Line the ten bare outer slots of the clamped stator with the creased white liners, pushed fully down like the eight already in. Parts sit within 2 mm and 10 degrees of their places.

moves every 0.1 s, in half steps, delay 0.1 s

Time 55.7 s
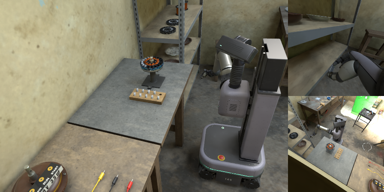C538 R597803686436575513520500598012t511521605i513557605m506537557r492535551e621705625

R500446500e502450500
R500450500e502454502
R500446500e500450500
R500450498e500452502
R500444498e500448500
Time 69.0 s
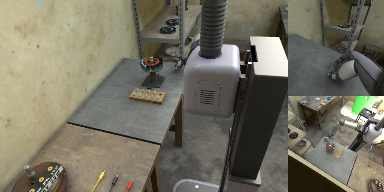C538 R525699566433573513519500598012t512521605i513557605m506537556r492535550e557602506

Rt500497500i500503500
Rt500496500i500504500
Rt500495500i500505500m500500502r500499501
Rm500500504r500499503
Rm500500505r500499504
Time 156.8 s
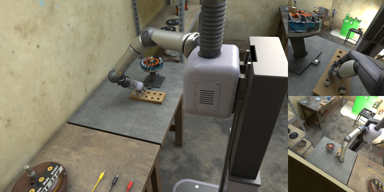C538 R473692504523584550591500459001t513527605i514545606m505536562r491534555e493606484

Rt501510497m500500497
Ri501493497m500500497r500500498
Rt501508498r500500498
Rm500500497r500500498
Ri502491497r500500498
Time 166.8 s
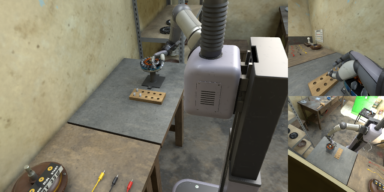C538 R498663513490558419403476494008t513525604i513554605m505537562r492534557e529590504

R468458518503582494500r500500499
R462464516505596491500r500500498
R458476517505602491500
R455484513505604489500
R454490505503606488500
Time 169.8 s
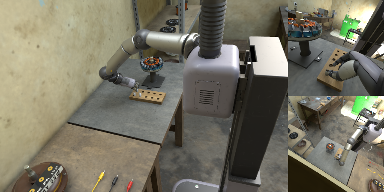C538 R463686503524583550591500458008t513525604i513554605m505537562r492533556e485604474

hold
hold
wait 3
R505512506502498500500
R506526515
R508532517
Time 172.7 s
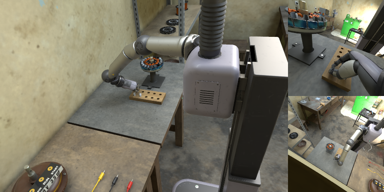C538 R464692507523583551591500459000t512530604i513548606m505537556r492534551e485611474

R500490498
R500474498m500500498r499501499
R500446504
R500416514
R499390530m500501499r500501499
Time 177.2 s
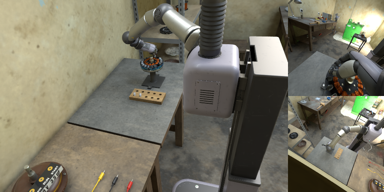C538 R494659548524583550591498459000t513530604i513548606m505538553r491536546e510586495

hold
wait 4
R502502496500496498500
R502506496500494498500
R502508496500494498500
R502506498
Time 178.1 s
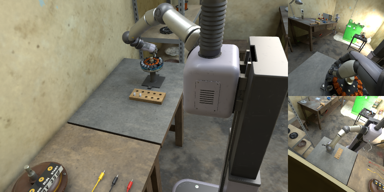C538 R494659548524583551592498461000t513530604i513548606m505538553r491536546e510585495

R502506498
R502506498t500509497i502490497
hold
R500502498
R500502498
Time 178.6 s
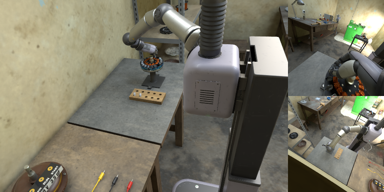C538 R494660548523583551593497462000t514530604i514548606m505538553r491536546e510586495

hold
hold
R502502498
R502504498
hold
hold
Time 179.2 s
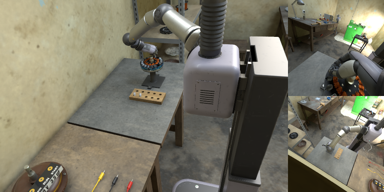C538 R494660548523583551593497462000t514531604i514548606m505538553r491536546e510586495

hold
hold
hold
R498502498
Rt499506498i501492497
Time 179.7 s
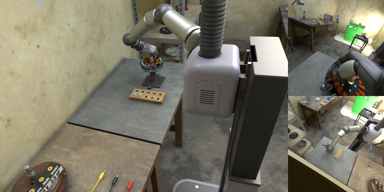C538 R494661548523583551593497462000t514531604i514548606m505538553r491536546e510586495

Rt500502499i500497499
R498498498t500499500i500501500
R498496498t500498500i500502500
R500494498t500497500i500503500
R500494502504500496500t500496500i500504500
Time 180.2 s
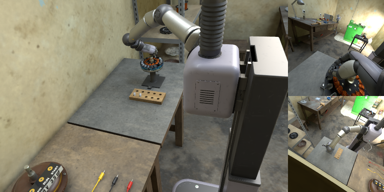C538 R494661548523583551593497462002t514529604i514550606m505538553r491536546e509586495

R503494506505498493500i499505499m500498503r500499504
R503494512511496487500t499497500i499503499m500499503r500497505
R504496518514496482500m500499506r500498506
R504492522520496478500i499500500m500500504r500499505
R503490526523494473500r500500504
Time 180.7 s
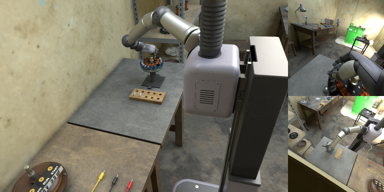C538 R495660551528578556593492463008t513525604i513555605m505536557r491534552e507588494

R503486528525494473500i500499500m500500502
R501484528525494473500
R501486524523494475500m500500502
R500492520520494478500m500500502
R500500514512496485500
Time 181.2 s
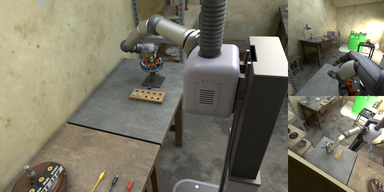C538 R495657557539561569592481465008t513525604i513554605m506536560r491534555e501596491

R501508506507498491500m500500502
R500514502
R500516502
R500518502
R502520500
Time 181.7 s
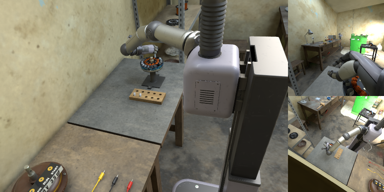C538 R495659559542556572591477465008t513525604i513554605m506536562r491534555e498602490

R502526500
R502530500
R502532502r501500502
R502536504
R500536504r501500503
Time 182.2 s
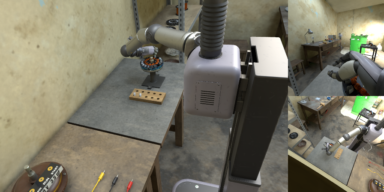C538 R495661559541556571591477465008t513525604i513554605m506536562r491534554e498605490

R500532504
R503530506
R503526506
Rr500500503
hold
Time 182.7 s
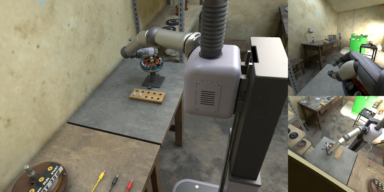C538 R495663559541557571591477466008t513525604i513554605m506536562r492534554e498608489

hold
R502506504
R500488498
R491462475r501500503
R479436442
R464426399r500500499e485394472
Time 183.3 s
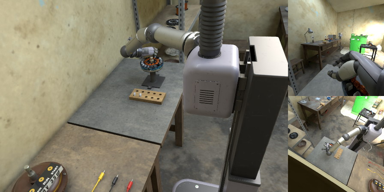C538 R494661558541557571591477466008t513525604i513554605m506536562r492534557e498604490

R453434371502502502500
R448454359497504506500
R445472355491506511500
R445492353486506518500r500500499
R445512351482508522500
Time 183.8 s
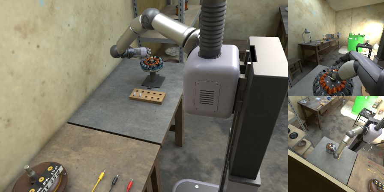C538 R484650532540560570591480465008t513525604i513554605m506536562r492534556e495585483

R447536355481508524500
R450558365479508527500
R456582378479508527500
R462600394481508526500
R468606411482508522500
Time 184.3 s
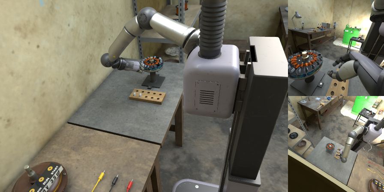C538 R473661504531574559592492462008t513525604i513554605m506536562r492534555e491583477

R476604430484508520500
R482594450488506515500
R490580465491504513500
R494560479
R497542488
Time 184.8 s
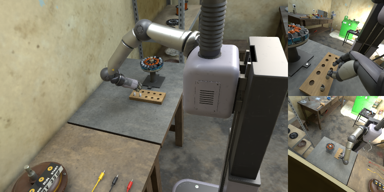C538 R468681492524582551591499459008t513525604i513554605m506536562r492534555e487594475

R499524494
hold
hold
hold
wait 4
R505512506
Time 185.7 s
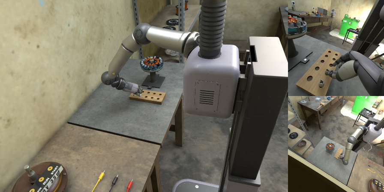C538 R468686491523583551591500458008t513525604i513554605m506536562r492534555e486598475

R508526513500498500500
R508532517
R508530515
R505520511
R505514506
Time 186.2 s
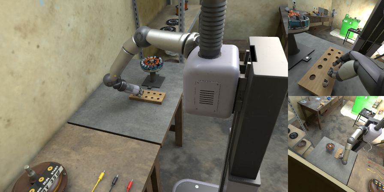C538 R469691494523583551591500459008t513525604i513554605m506536562r492534555e486601475

hold
hold
hold
Rt500503500i500497500
Rt500504500i500496500
Ri500496500
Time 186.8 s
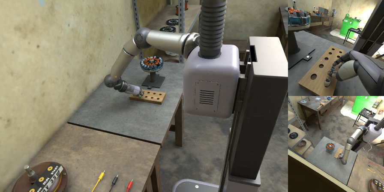C538 R469692494523583551591500459006t513526604i513553605m506536562r492534555e486603475

Rt500504500i501495500
Rt500504500i501495500
Rt500504500i501495500
Rt500503499i500497499m500500499
Rt500507497i501493497m500500498r500500498
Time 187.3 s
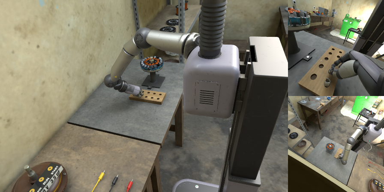C538 R469692494523583551591500459001t513529605i514549606m506536563r492534555e486603475

Rm500500497
Rt500509497i501491497m500500497r500500497
Rt501509498m500500497
Rm500500497r500500498
Rr500500498
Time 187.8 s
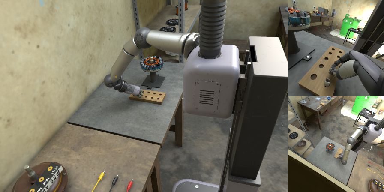C538 R469692494523583551591500459000t513530604i513548605m506536558r492534552e486603475

Rm500500497r500500498
Rt501509497r500500498
R502488498m500500497r500500498
R502470500
R504438504500502500500e509448507
R508404513500506500500m500501499r500501499
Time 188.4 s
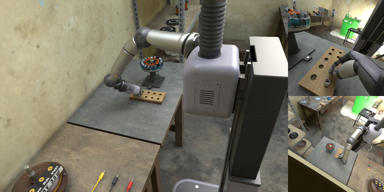C538 R469691494523583551591500459000t513530604i513548605m506537554r492534549e486602476

R515374524500512500500
R522356538500516500500
R532352555500518500500r499501499
R542356570500520498500
R552372589500522498500
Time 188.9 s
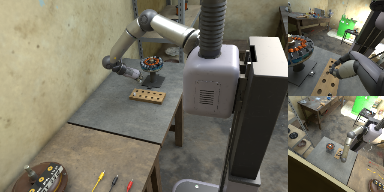C538 R472666500526583549588500452000t513530604i513548605m506538553r492535548e494584481

R562396606500524498500
R570428623500524498500
R578464634500522498500
R578496632500520498500
R572524623500516498500
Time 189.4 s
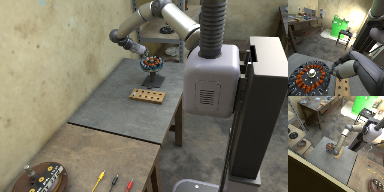C538 R485647523534584543579499439000t513530604i513548605m506538553r491536547e508577490

R560540604502512498500
R548548581502510498500
R532546555
R520540532502504500500
R510528515
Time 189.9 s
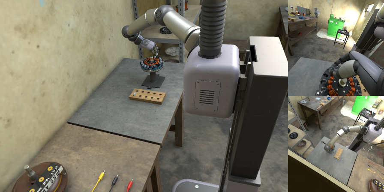C538 R497654544539583539573498431000t513530604i513548605m506538553r491536547e510589496

R504516504
hold
hold
hold
hold
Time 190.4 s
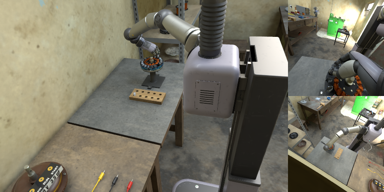C538 R499658546540583539572498431000t513530604i513548605m506538553r491536547e510592497

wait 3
R500498498
R498500500
R498504500
R500506498
R500506498
hold
R502502498
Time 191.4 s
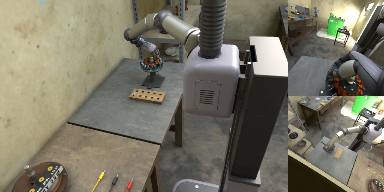C538 R498659546540583539572498431000t513530604i513548605m506538553r491536547e509593496

R502502496
hold
hold
hold
R500500498
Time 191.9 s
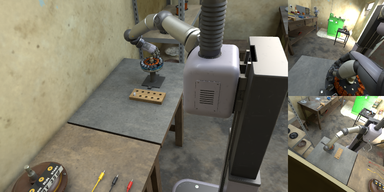C538 R498660546540583539572498431000t513530604i513548605m506538553r491536547e509594496

R500502498
hold
R500502496t501506498i501493498
Rt500502499i500498499
R500498498t500499500i500501500
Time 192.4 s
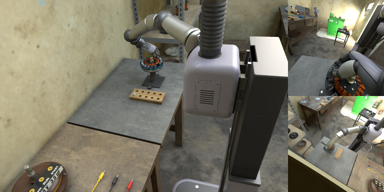C538 R498660546540583539572498431000t514530604i513548606m506538553r491536547e509594496

Rt499498500i500502500
R500494498t499497500i499503500
R502494500500496498500t499496500i499504500
R504494504499492492500t500497500
R507496509498484486500t500498500i500503500m500500502r500499504
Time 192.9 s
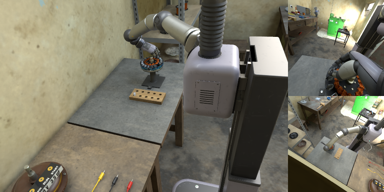C538 R498660546540583539573498432006t513526604i513552606m506538553r491536547e509594496

R510496515498478480500m500499506r501498505
R510496521499472476500m500499504r501498505
R511494525501468474500r500499504
R507494525503464471500m500499503r500500503
R503494526503464471500
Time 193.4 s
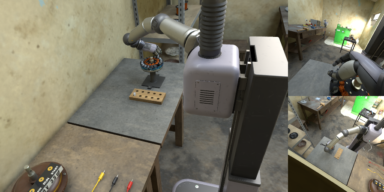C538 R500659550544577546582486445008t513525604i513555606m506536558r492533554e506596495

R501494526503466473500
R499496522503472477500m499500502r500500501
R500502514504480483500
R499508506503490492500m500501501
R500514502m500501501
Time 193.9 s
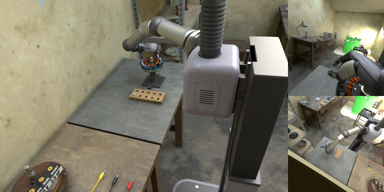C538 R500659556546568557588472463007t513525604i513555606m505535561r492533555e503598493

R502516502
R502518500
R502520500
R502526500
R502530500
